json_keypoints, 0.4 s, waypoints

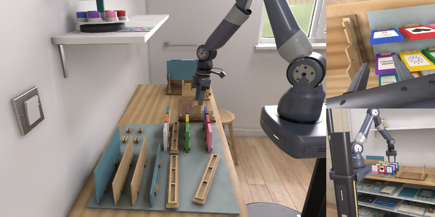R 389 -247 149, 12 0 -99, -6 100 -1, 51. Base. Camera 595 812 581, -3 -91 -40, -100 5 -2
{"arm": {"points": [374.5, -247.3, 267.8, 391.1, -282.4, 148.9, 386.8, -211.8, 148.5]}, "base": [0.0, 0.0, 0.000]}

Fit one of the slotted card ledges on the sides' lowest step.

{"arm": {"points": [393.0, -103.9, 278.7, 418.2, -130.7, 159.1, 384.1, -68.7, 158.9]}, "base": [-0.1, 0.0, 0.000]}
